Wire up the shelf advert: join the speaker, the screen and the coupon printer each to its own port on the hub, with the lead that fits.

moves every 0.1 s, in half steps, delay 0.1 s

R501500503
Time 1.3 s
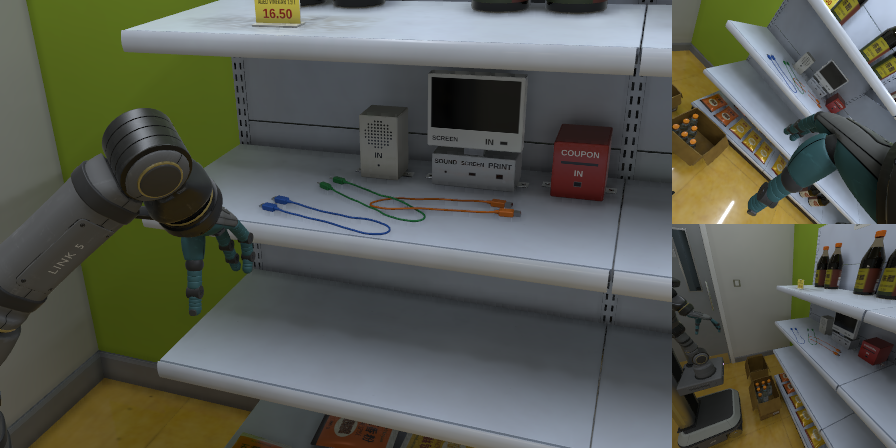C525 R462601432500600500537500593081t513490603i518589604m503590605e400609402

Rm500499500
Ri498500500m500484499
Ri496500500m500463488
Ri496500500m501452468
Ri497500500m502462463
Rm502482471
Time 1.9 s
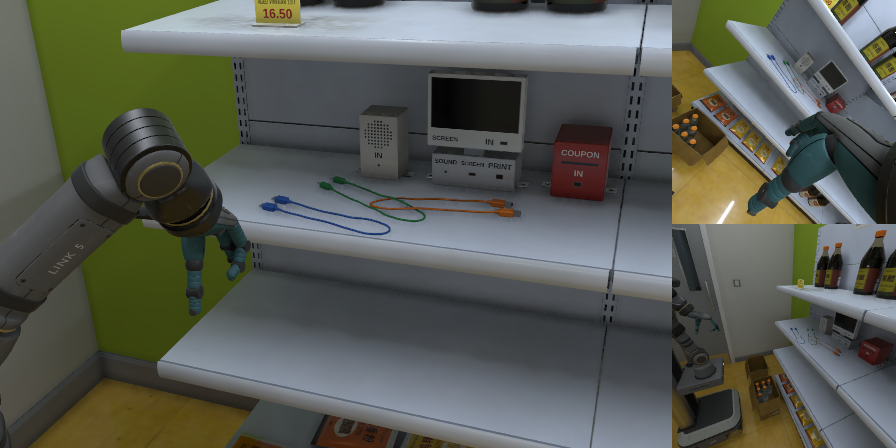C525 R462601432500600500537500593065t513490603i514589604m504546586e400609402

hold
Rm500498494
Rm500500496
R497502512t500506501i499495501
R489508526501500498500t500511501i499489501
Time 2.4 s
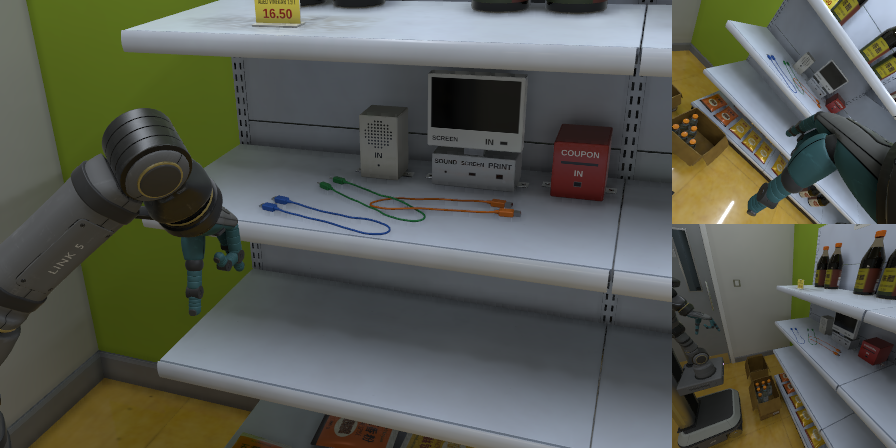C525 R462601432500600500537500593060t513489603i513589604m505536564e400609402

R474516552500498496500t500512501i500488501
R459524580500498491500t500513500i500487500
R446530605500496489500t500512500i500488500
R441534616501498487500t500512500i500488500
R440534618501496487500t500513500i500488500
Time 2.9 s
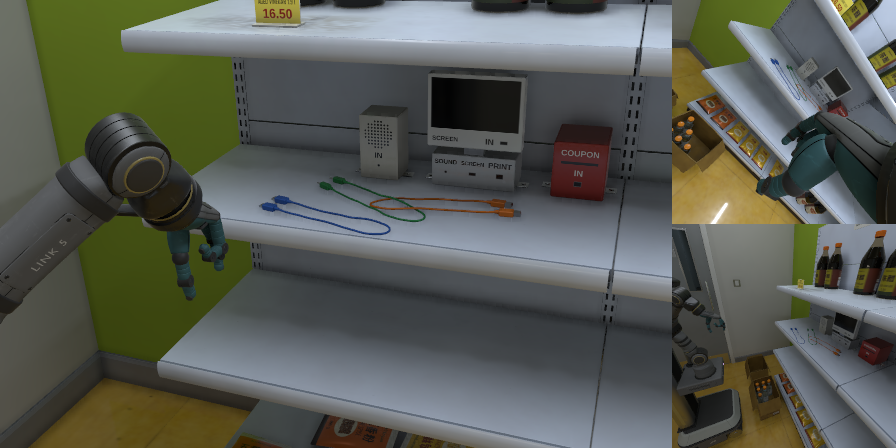C525 R454606447505600500535498594033t513507604i513570605m505537563e392610398

R440536620501496487500t500506500i500495500m500500499
R440536620503496488500t501517497i502484497m500500497
R440536620503498488500t500499500i500497500m500499500
R440536618503498488500t500499500i500499500m500500501
R442536619503498488500t501509498i501491498m499500500
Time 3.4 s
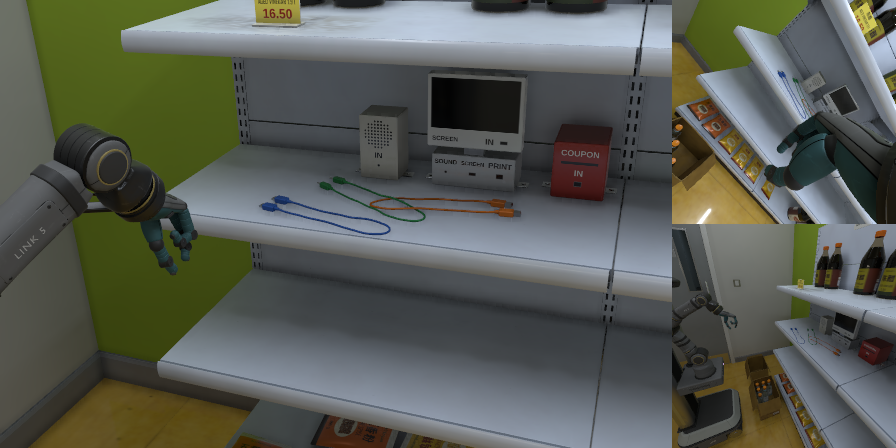C525 R441614473515599501533494594013t513521604i514556604m505536561e386611396

R442536619503496488500t500500501i500502500m500500501
R442536619503496488500i499503501
R440536620505496489500t499495501
R440538620505498489500
R440538620503498488500
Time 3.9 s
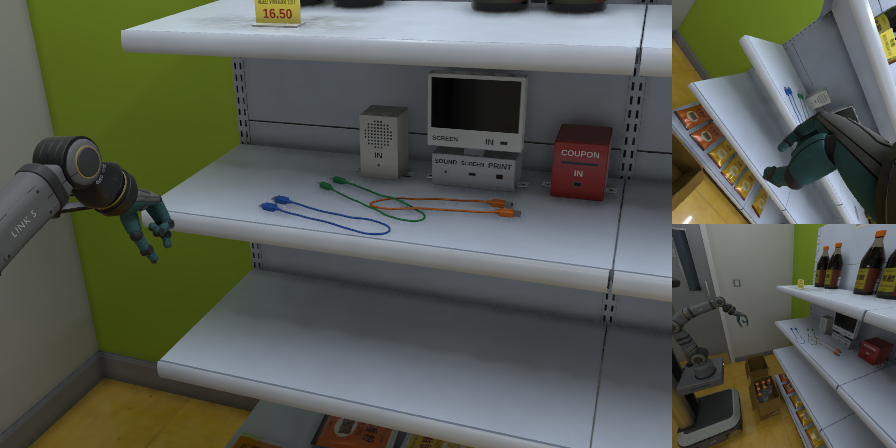C525 R428622499525597503530490595015t513520605i513559606m505536563e385609403

R442536619503498488500
R446532610502498490500
R456528594503498493500
R465522572502498495500
R476514548504498495500
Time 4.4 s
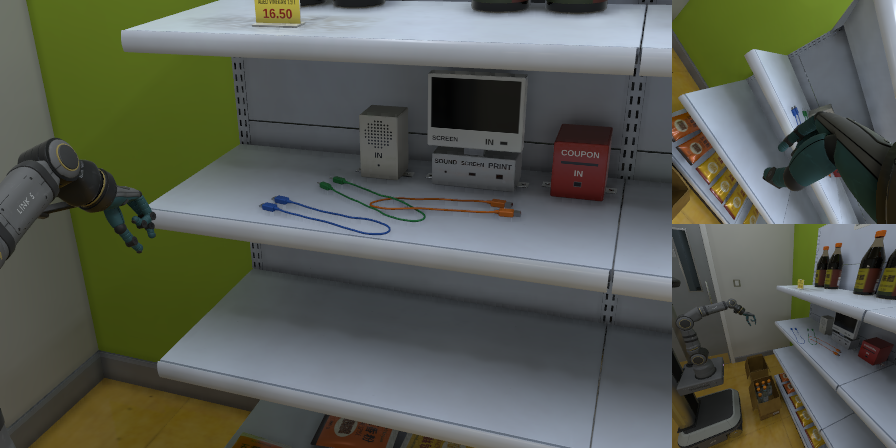C525 R416629522532595504529486595016t513519604i513559606m505536563e389606418

R487508529
hold
hold
hold
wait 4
R504498502
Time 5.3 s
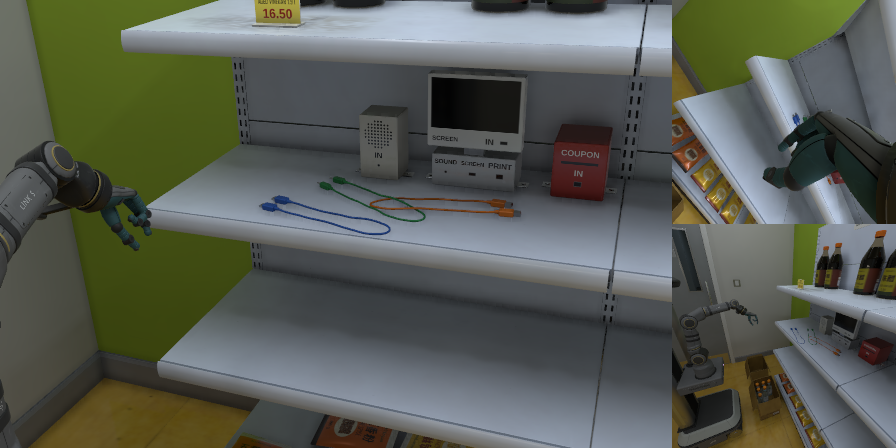C525 R414631527534594506528484595016t513519604i513559606m505536563e390606422

hold
hold
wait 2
B501495500
B502487500
B504477499
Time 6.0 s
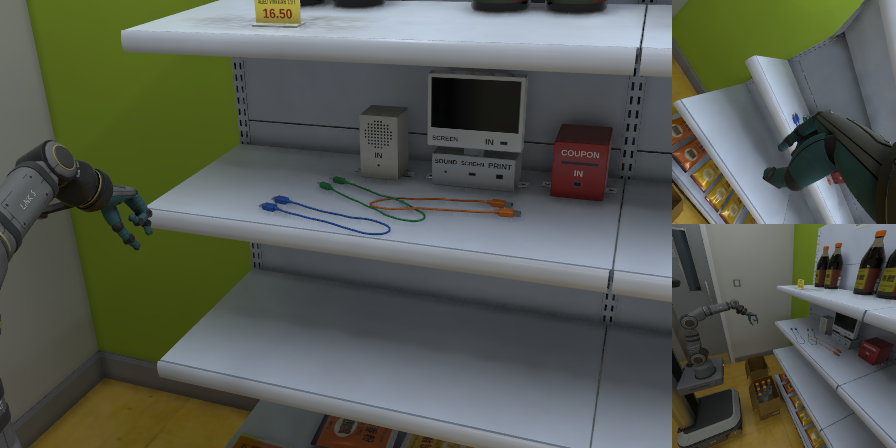C525 R414631528534594506528484595016t513519604i513559606m505536563e391606422

B506469499
B507461499
B508453499
R503500499 B509446498
B510440498
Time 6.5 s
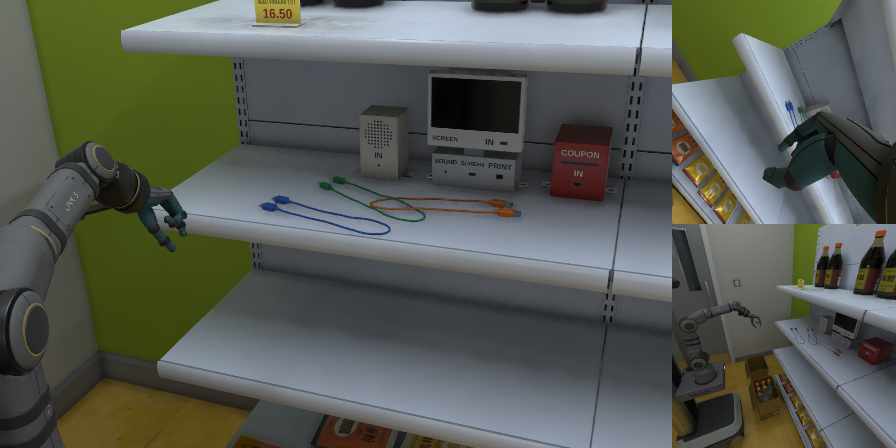C525 R431631524534594506528484595016t513519604i513559606m505536563e408606419

B511436498
B512432498
B513429498
B513426497
B513426497
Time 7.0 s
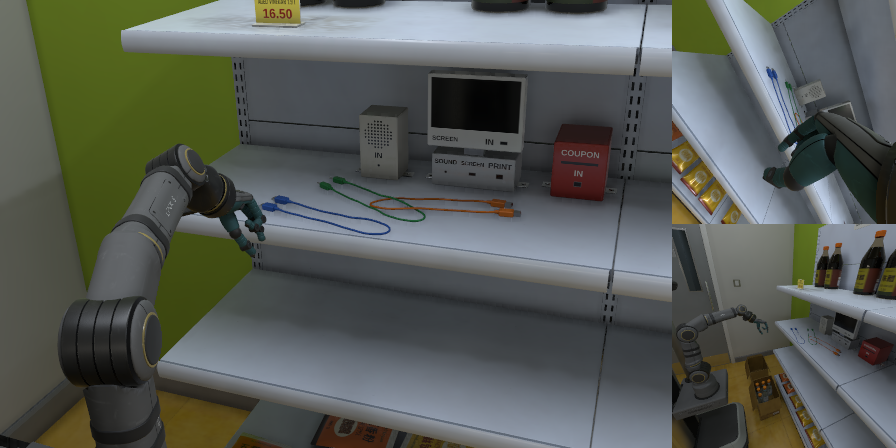C525 R465631517534594506529484594016t513519604i513559606m505536563e441606412

B512427498
B512429498
B512432498
B511437498
B510442498
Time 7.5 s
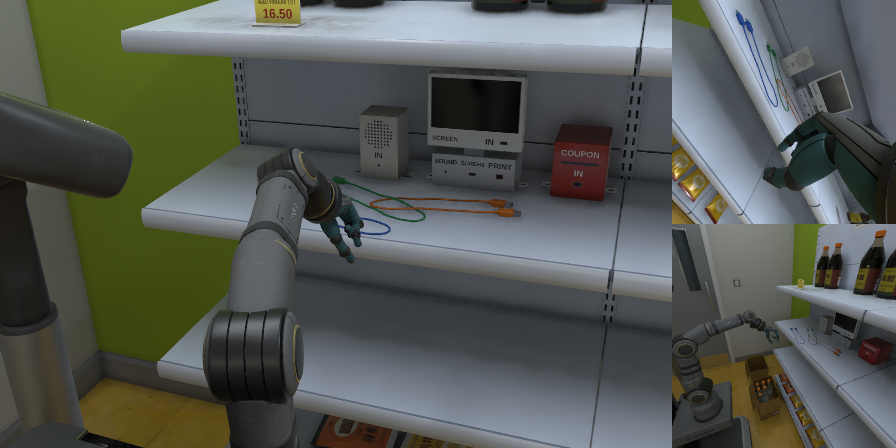C525 R503631508534594505529484594016t513519604i513559606m505536563e478606404

B509448498
B508455499
R499500502498500499500 B507463499
B505471499
B504479499
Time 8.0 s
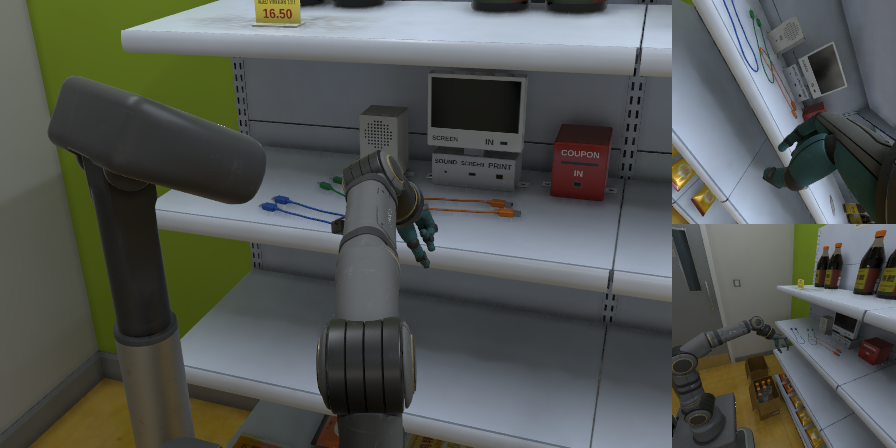C525 R529631503534594505530484594016t513519604i513559606m505536563e503606398

B502489500
B503496500
B509500500
B520501500
B532500500
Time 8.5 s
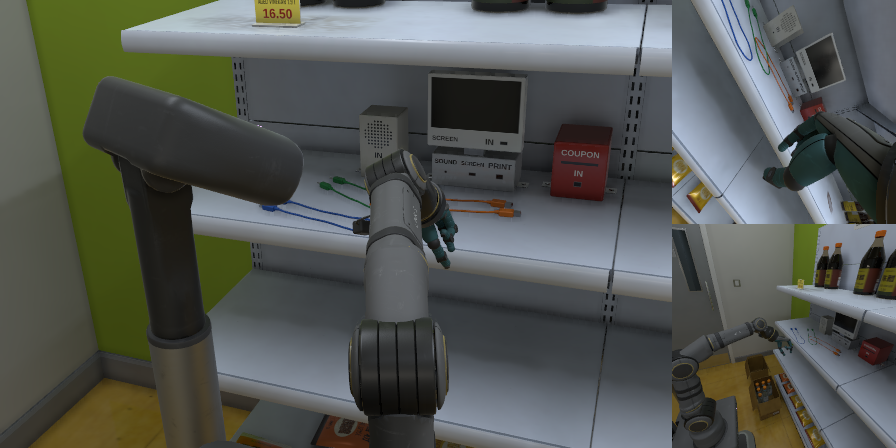C525 R535630502534594505530485594016t513519604i513559606m505536563e509606399

B542500500
B551500500
R502500501 B558500500
B564500500
B569500500
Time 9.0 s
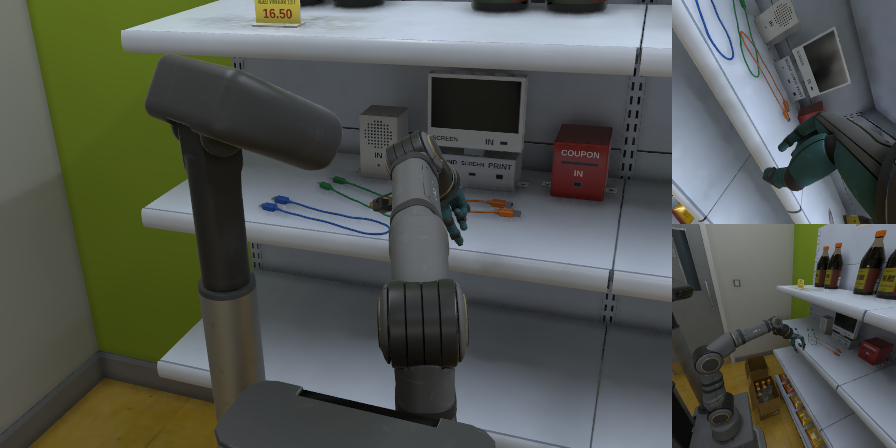C525 R544631523534594504530485594016t513519604i513559606m505536563e518606419

B571500500
B572500501
B571500501
B568500500
B562500500
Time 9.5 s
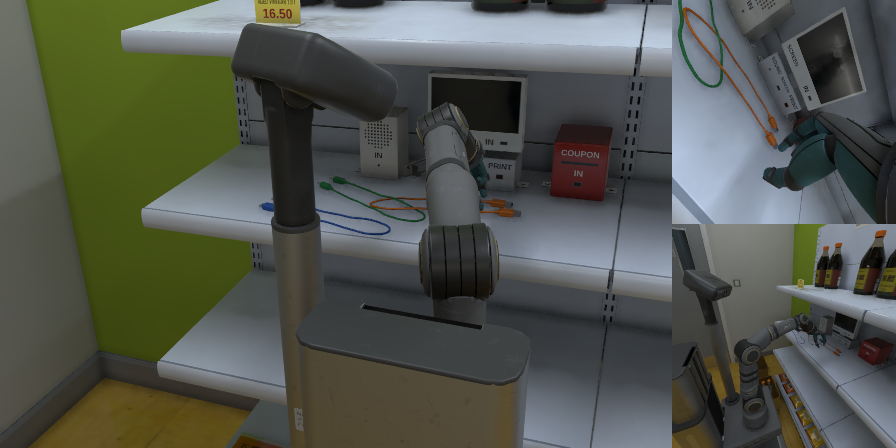C525 R558631556534594504530485594016t513519604i513559606m505536563e532606452

B556500500
B548500500
B539500500
B528500500
B517500500
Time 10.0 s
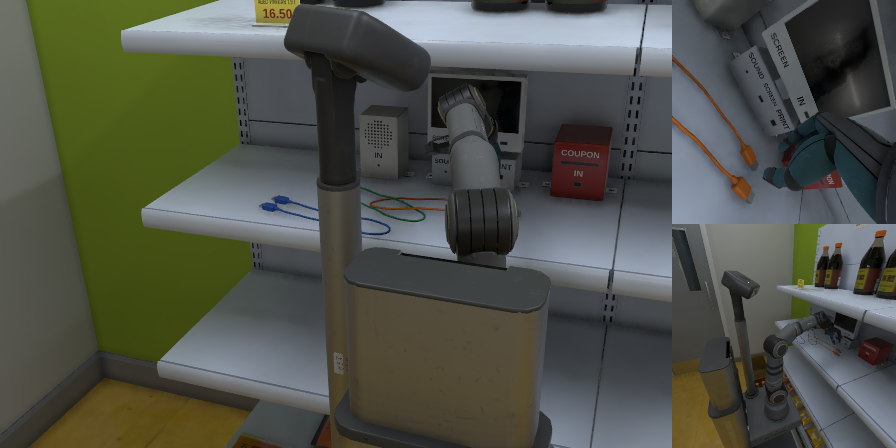C525 R568631582534594504530485594016t513519604i513559606m505536563e542606477

hold
hold
hold
hold
R501504503494504493500
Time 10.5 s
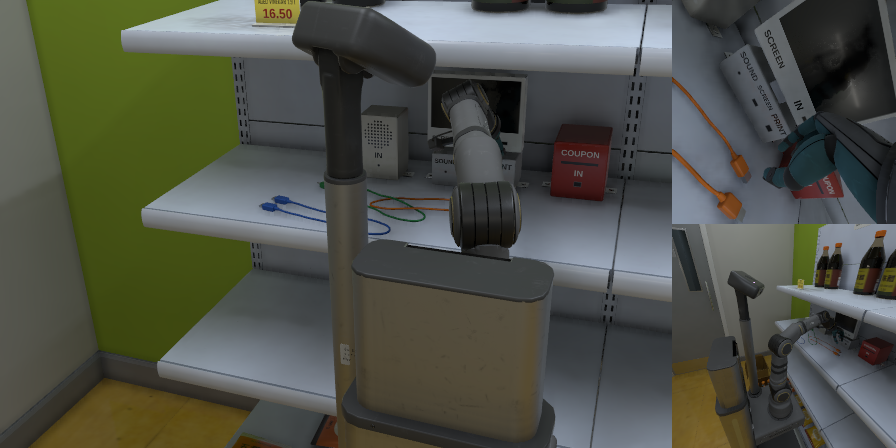C525 R570631585534594504530485594016t513519604i513559606m505536563e544606481

R498510504487510485500
R497518507478516475500
R496526509473518468500
R495536511470520465500
R495544511470518465500
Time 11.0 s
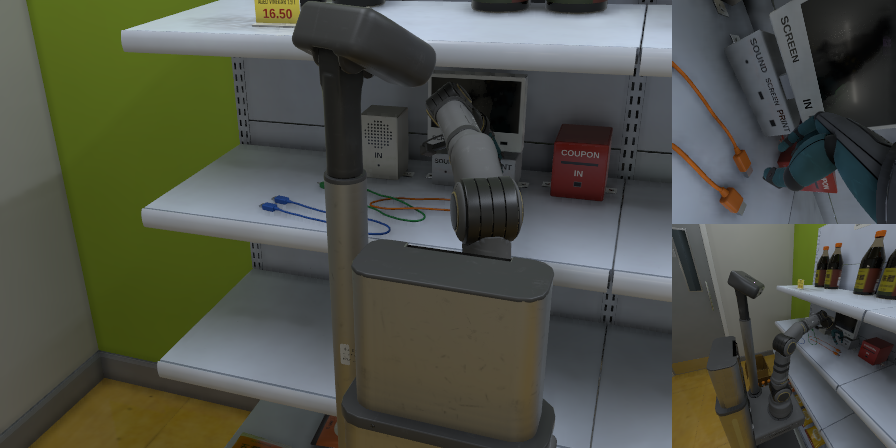C525 R570633586546589491536491593016t513519604i513559606m505536563e546607487

R498550510474516471500
R499550506478512477500
R504540502
R507528499
R508516497
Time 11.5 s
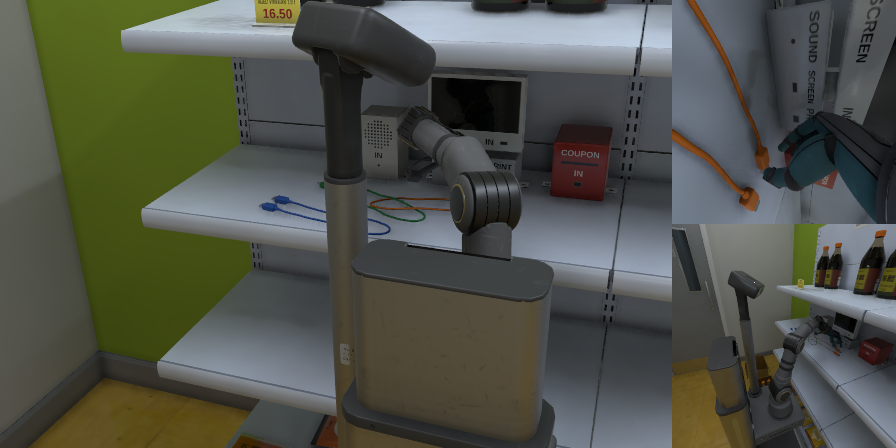C525 R569643587561574470545500589016t513519604i513559606m505536563e548610500

hold
hold
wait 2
R500502500498502499500
R500506500
R500510500
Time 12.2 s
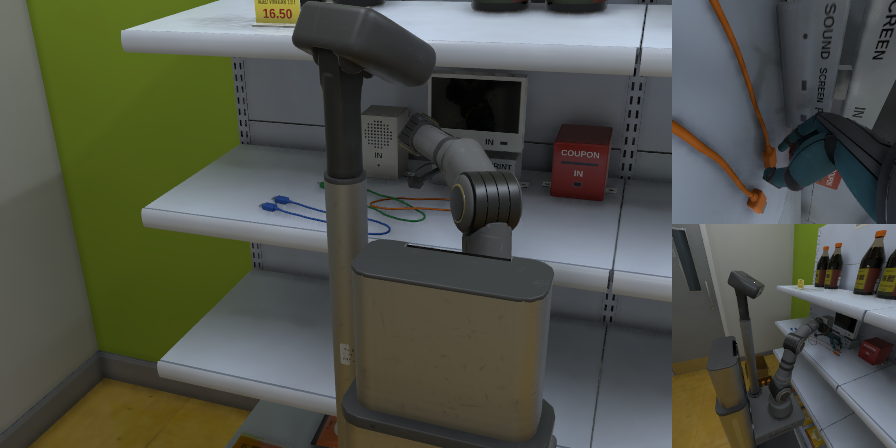C525 R570645586561573469545500589016t513519604i513559606m505536563e548609500

R502510501
R502508501
R502508501
R501508498
R502500501
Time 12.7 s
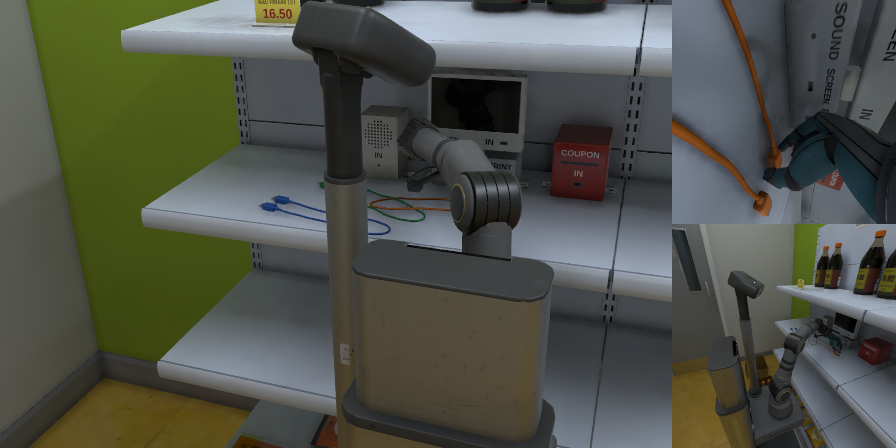C525 R570647587561573469546500589016t512519604i512559606m505536563e548610500

hold
hold
Ri501500499
hold
hold
Rt500501500
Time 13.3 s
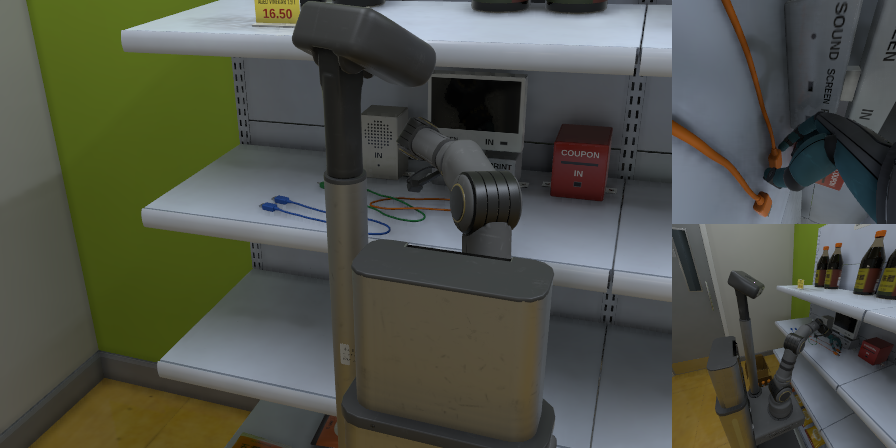C525 R570647587561573469546500589016t512519604i513559605m505536563e548610500

Rt501505500i500497500
R503498499i500497501
hold
Rt500504500i500496500
Rt500503500i500495500
Rt500503500i500494500
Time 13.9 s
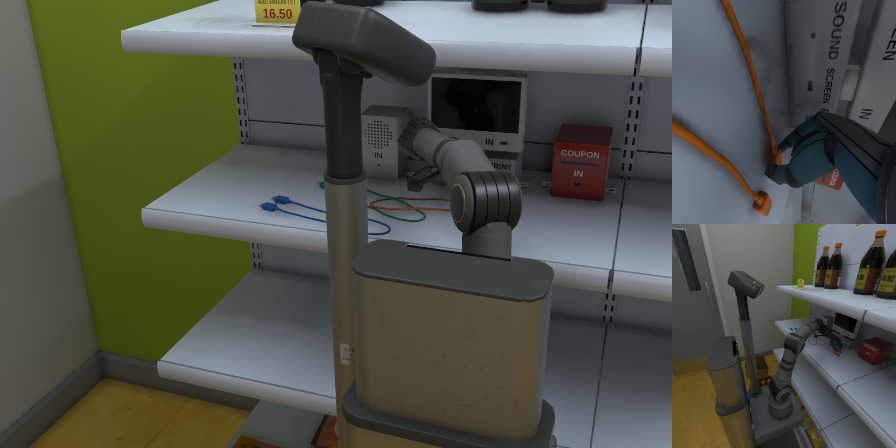C525 R570647586561573469546500589010t513524604i513557606m505536563e548610500

Rt500504500
Rt499500500i500498500
Rt500505498i501494498m500500499
Rt501510497i502489496m500500497
Rt502514495i502487495
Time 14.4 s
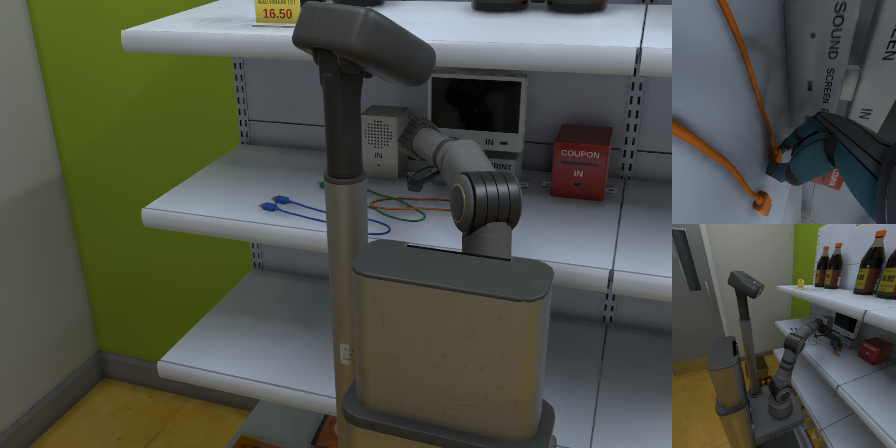C525 R570647586561573469546500589006t512526605i513553606m505536563e548610500

Rm500500497
Rm500500497
hold
R500494500m500500497
R500486500
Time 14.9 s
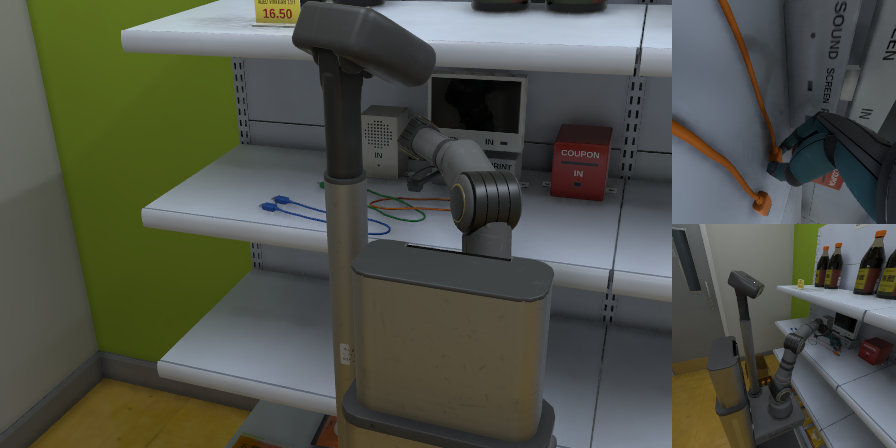C525 R570647586561573469546500589004t513527604i513552605m505536558e548610500

R500472500
R503456499i502487496m500500497
R503458499
hold
R502492501
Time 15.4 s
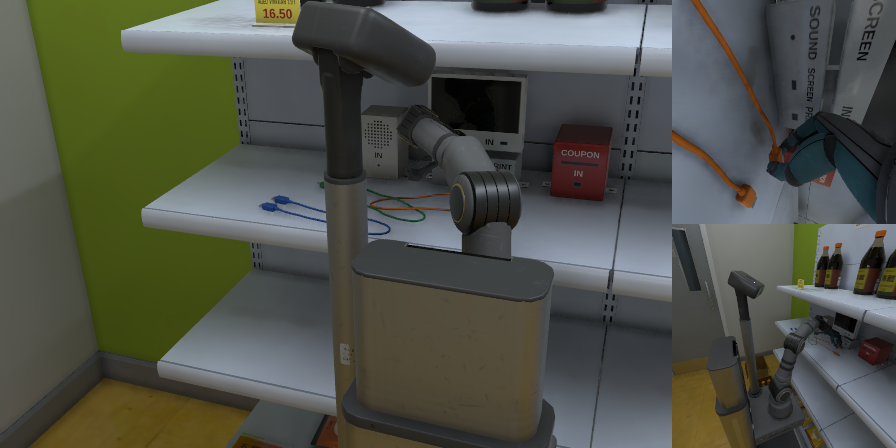C525 R570640586561573469546500589004t513527604i513552605m506536555e548610500

Rm500501499
hold
hold
R500498496503496497500
R497496488509492495500
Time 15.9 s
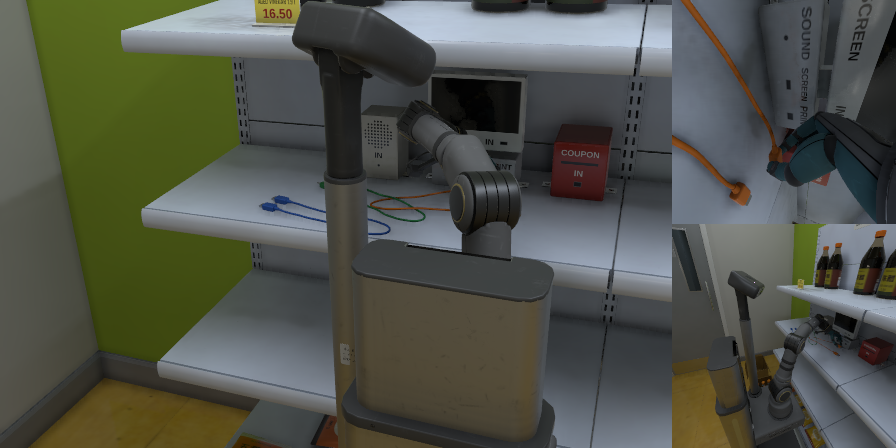C525 R570639587561573469546500589005t513528604i513552605m506537553e548610501

R492492479519482493500
R489490471526470490500
R486490467531458490500
R487492470529450493500
R491494476524446495500
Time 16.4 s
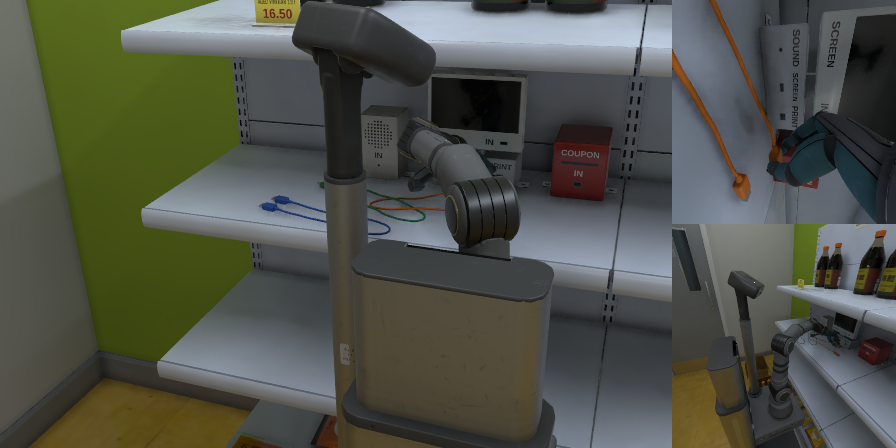C525 R568638582570572494526482595005t513528604i513552605m506537553e544606485

R495496482521444498500
R499498488515442500500
R499498493512440503500
R502498496509438504500
R504498500507438503500
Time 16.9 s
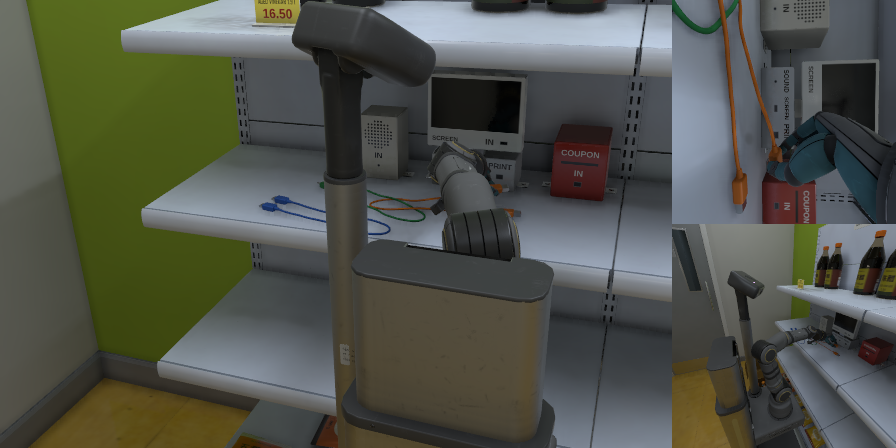C525 R566637580564569534484470594004t513528604i513552605m506537553e539608463

R507498503505440502500t500511497
R508500506502442501500
R511502509499442497500
R511506514495440496500
R512510518492440494500
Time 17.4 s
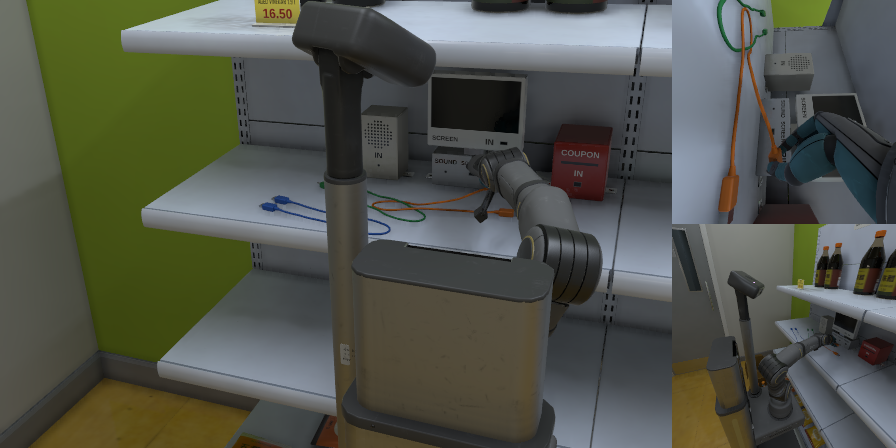C525 R567636581542568560444467576005t513527604i513551605m506537553e562612456

R512512523489440491500
R513512525485442485500
R513512530484444477500
R510512531484454473500
R508510530484468471500
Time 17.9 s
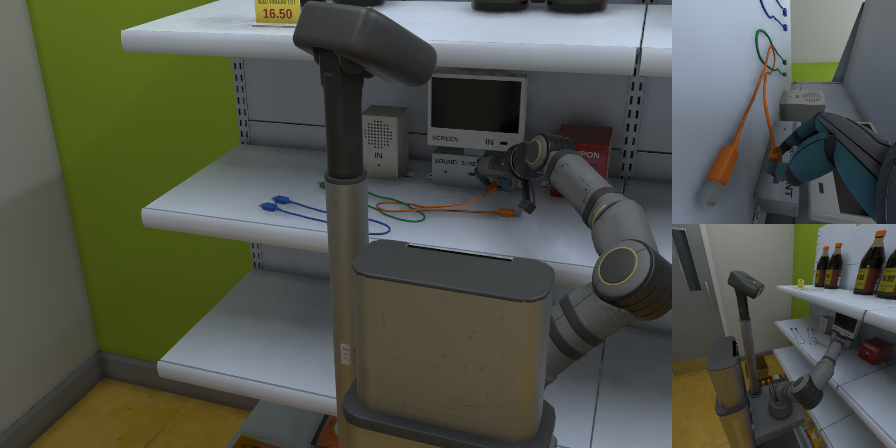C525 R569639587521572567414481547005t513527604i513551605m506537553e592626468

R505506524488482473500
R503504517492492479500
R502502510495496487500
hold
R502498501499500497500
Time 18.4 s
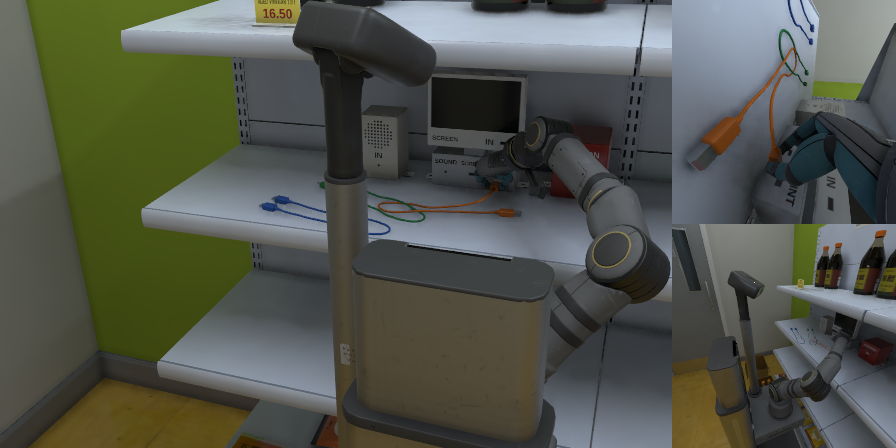C525 R570640591524573564407499537005t513527604i513551605m506537553e593626479

hold
hold
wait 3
R499500502
hold
hold
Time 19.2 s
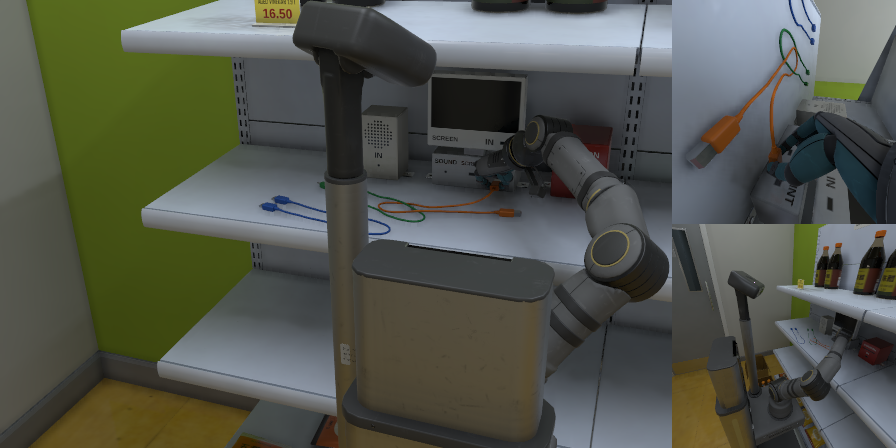C525 R570640591525573564407500537005t513527604i513551605m506537553e592625479

hold
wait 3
R501500503
R502500505t501513496
R503500508
R505500509
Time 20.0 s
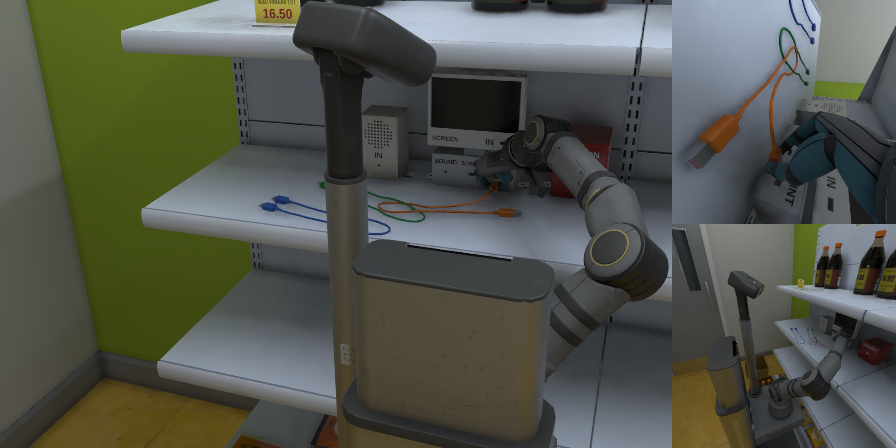C525 R570640592525573564407500537005t513527604i513551605m506537553e592625479

R506500511
R506500511
R506500511
R506500511
R506500511
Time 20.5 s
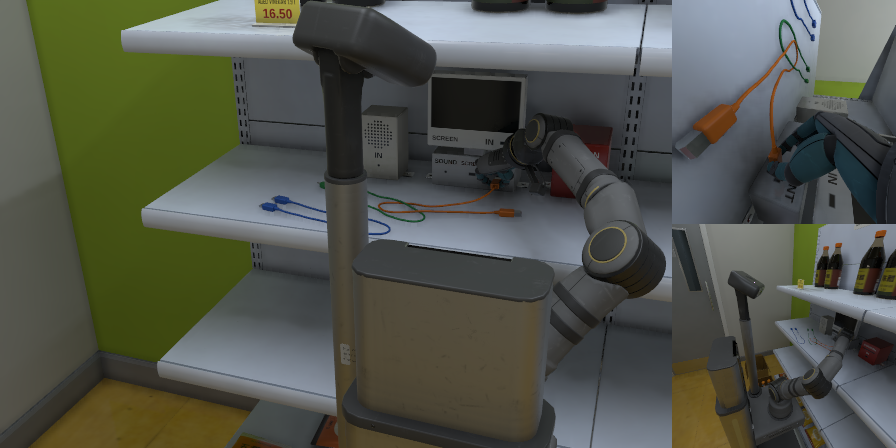C525 R571640594525573564407500537005t513527604i513552605m506537553e592625482

R506500511
R504498511
R506500511
R504500511
R504500511
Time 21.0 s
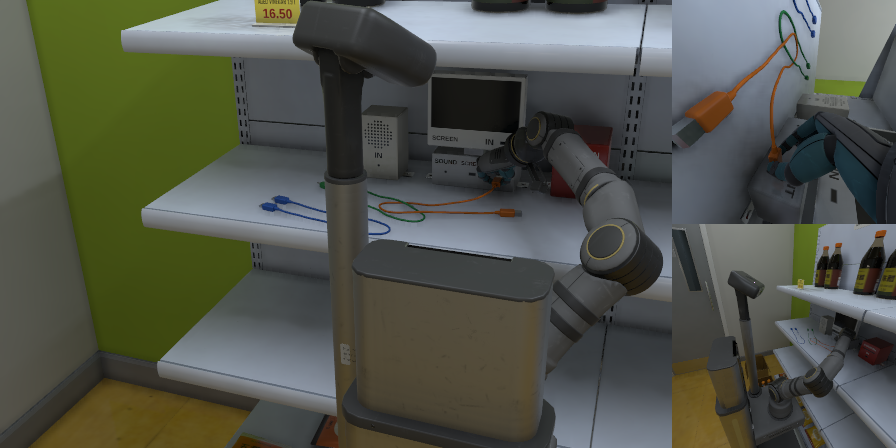C525 R572641597525573564407500537005t513527604i513552605m506537553e592625484

hold
hold
hold
R503500503500498500500t501517494i503482493
R508502506500492500500t503527488i505473486
R511502509500486500500t504531485i507470483
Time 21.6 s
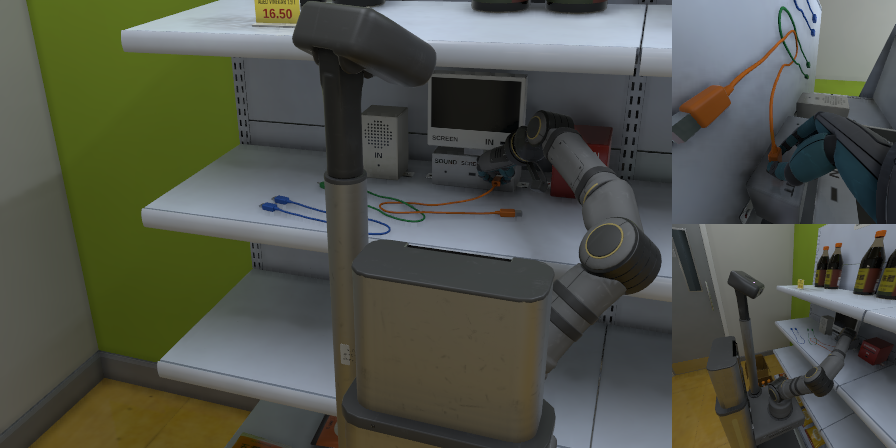C525 R572640597525573564407500536004t513527604i513551605m506537553e592626485

R513504510500486500500t504531484i507469482
R512504512500488500500
R511504514500492500500
R512504516500494500500t502530485
R512504518
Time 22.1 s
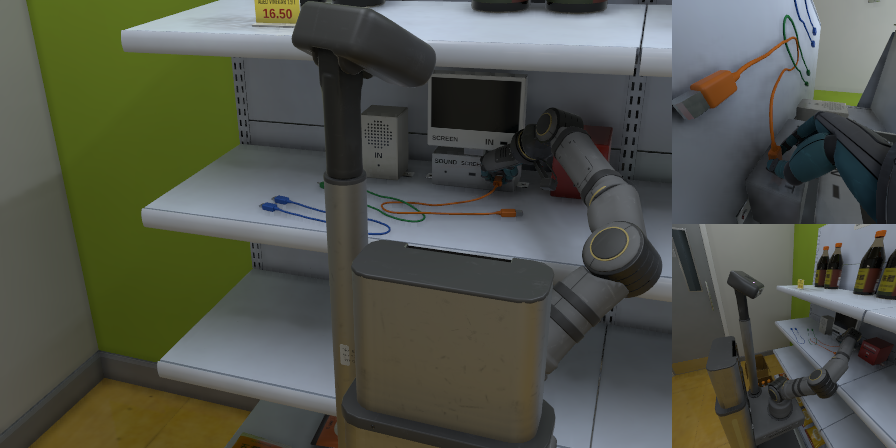C525 R573640599518573566404500527003t515529604i513551605m506537553e595629489

R513504519
R514506517502498501500
hold
R510502507
R507502508500504500500
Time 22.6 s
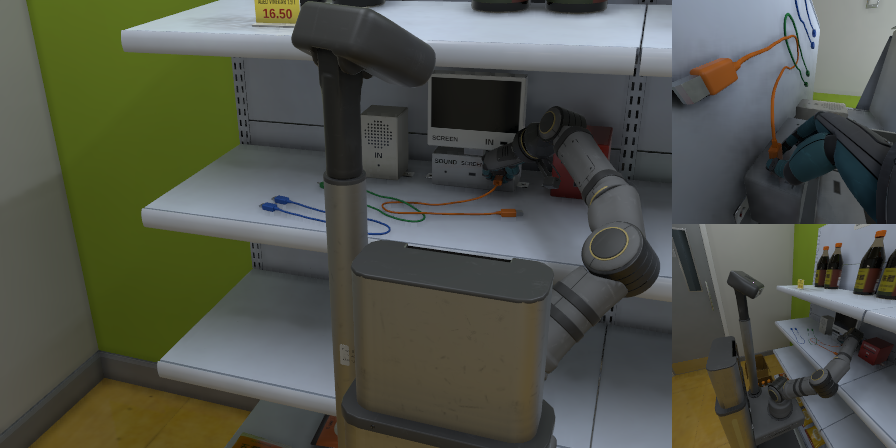C525 R574640600517573567403499525003t515529604i513552605m506537553e595630491

R505502504500508500500
R502502501500512500500
R500502496500512500500
R496502494500512500500
R497500492500510500500t503530485i507469483
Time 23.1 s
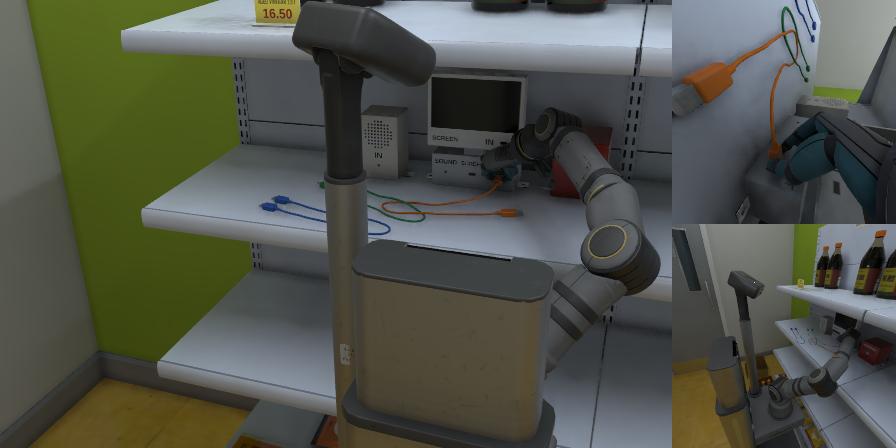C525 R574640600521573565405499531003t514529604i513551605m506537553e594629489

hold
R498500495
hold
hold
R501498498500500500500
Rt505531484
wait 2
R501498498
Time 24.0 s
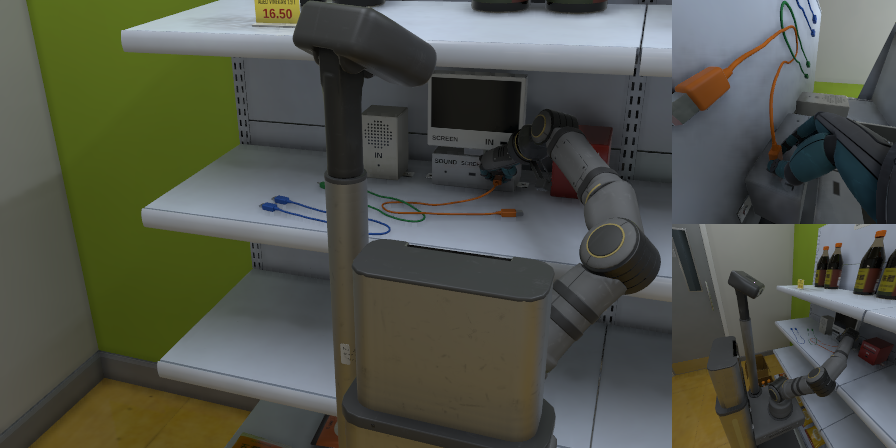C525 R573640600523572565406499534003t514529604i513551605m506537553e593627488

hold
hold
R501500498
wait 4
Rt505527487i506473487
Rt502512496i502488496
Rt500499500i500501500
hold
Rt500498500i500501500
R500498500t500498500i500501500
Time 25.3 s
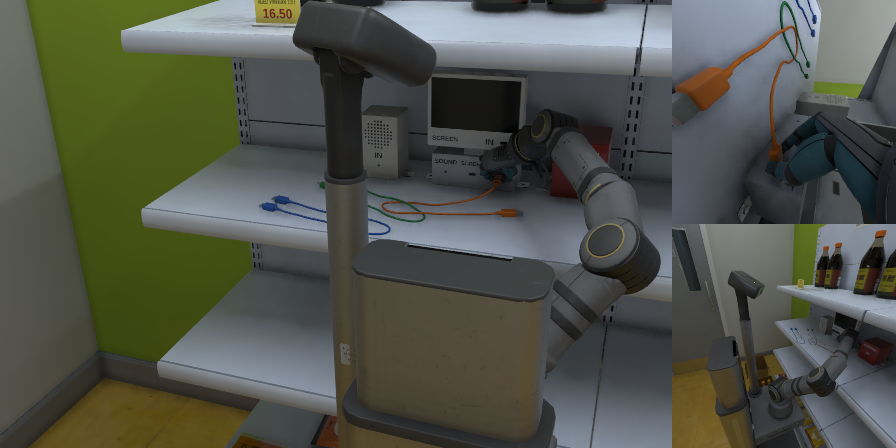C525 R573640600523573565406499534007t514526604i513554606m506537553e593627488

Rt500495500i500503500
Ri500504499m500499504
Rt499496500
R502500501i500501500m500500505
R500500500t499500500m500500505
R496502489500502500500m500500505
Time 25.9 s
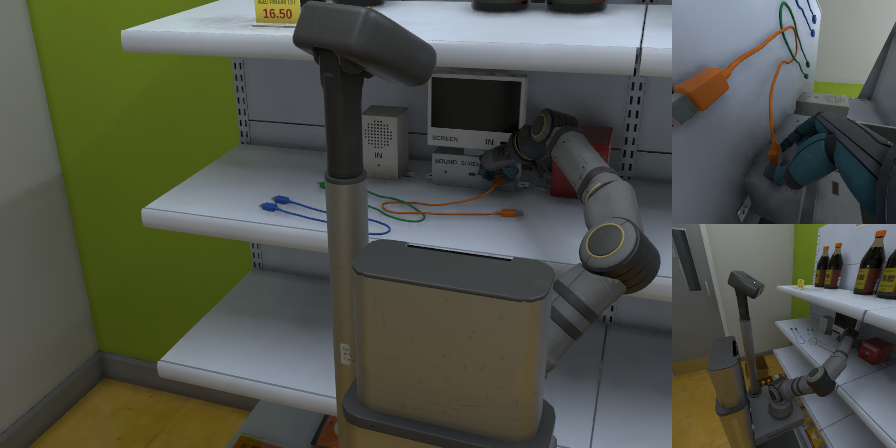C525 R573640600523573565406499534013t513522604i513558605m506536557e593627488

R487502475498504499500i500499500m500500502
R484500467m500500502
R485500469498504499500
R489500480
R495500491
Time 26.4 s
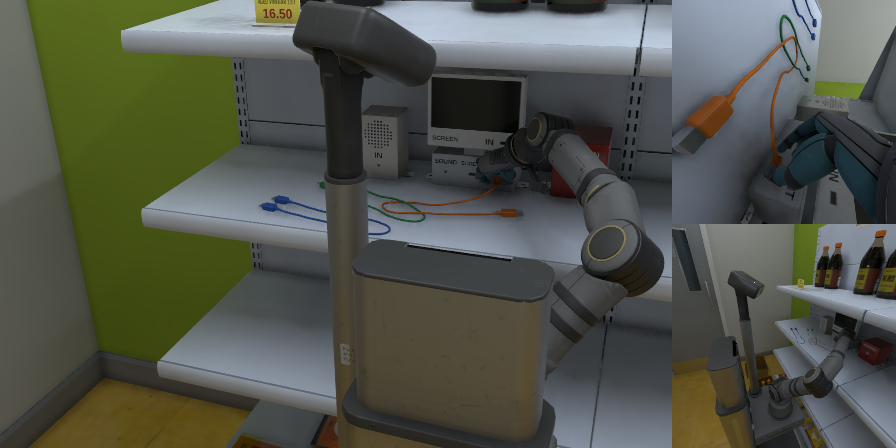C525 R571641595525573564407500536013t513522604i513557605m506536561e592625483

hold
Rt500501500i500498500
Rt500504500i500495500
hold
Rt500504500i500495500
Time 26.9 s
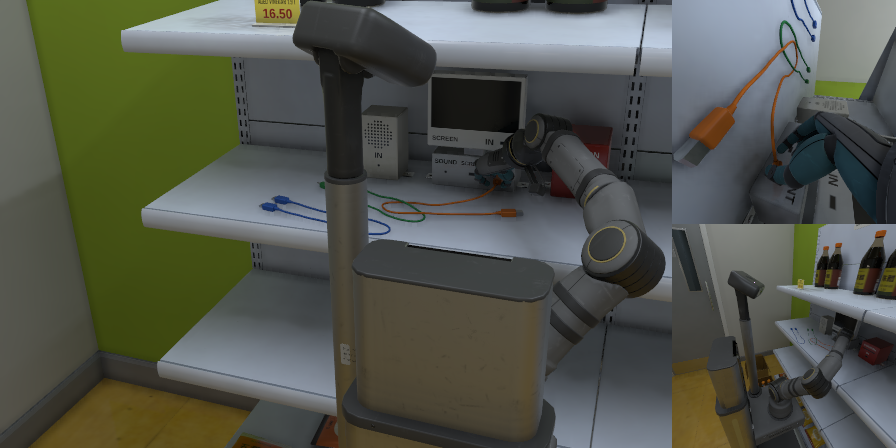C525 R570641594525573564407500537009t513524604i513555605m506536562e592625481

Rt500503500i501495500
Rt500503500i501495500
Rt500503500i501495500
Rt499503500i500495500
Rt499503500i500495500
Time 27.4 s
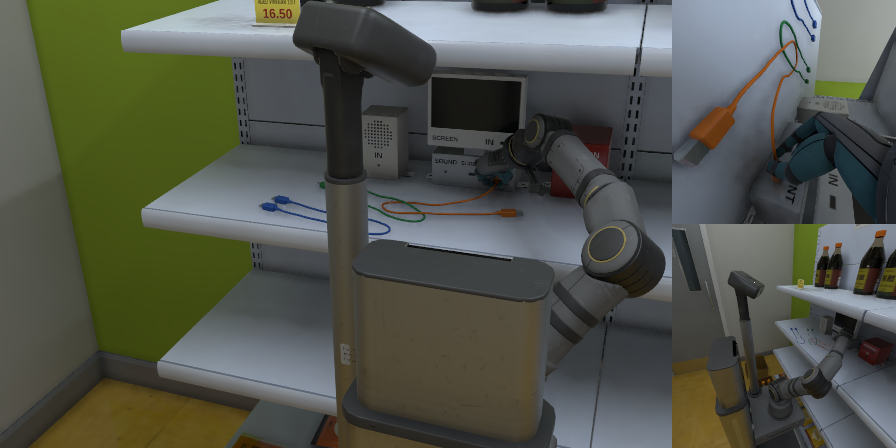C525 R570641594525573564407500537001t513528604i514548606m506536562e592625481

Rt500504500i501495499
Rt500504500i501494499
Rt501504499i501494498
Rt501511496i502487495m500500498
Rt502517493i503481492m500500497
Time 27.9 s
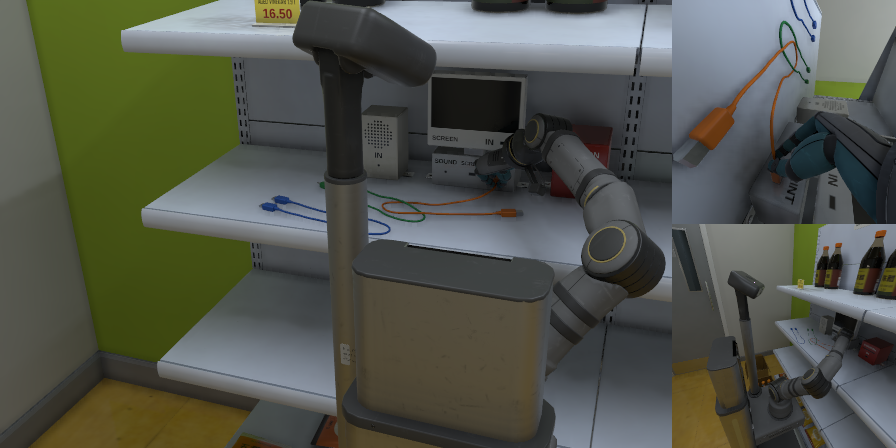C525 R570641594525573564407500537000t513530605i514544606m506536562e592625481

hold
Rt502515494i503484493m500500497
Rt501510497i501491496m500500497
Rt501508498i501493498
Rm500500497
